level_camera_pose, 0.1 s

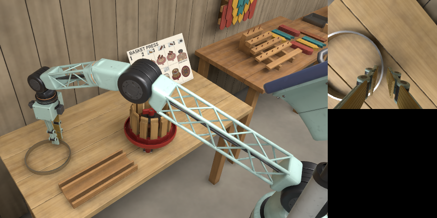R -454 1061 1007, 0 100 0, 16 0 99, 26. Base. Camera 1096, 4 64 76, 100 -6 0
R387765502500600500516500599026 B500500500

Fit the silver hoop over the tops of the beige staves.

R386767502500600500516500599026
